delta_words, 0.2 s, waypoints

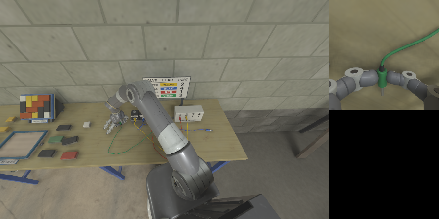R -399 830 553, -13 99 5, -78 -6 -63, 11, tips 0 -21 155, 30 123 159, 0 13 159, -30 123 158. Base. Camera 833, 0 75 66, 100 0 0

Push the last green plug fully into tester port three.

R left 1 up 5 near 2 tipaway 0 close 11t500514494i500493506m500477485r500492506 B500500500
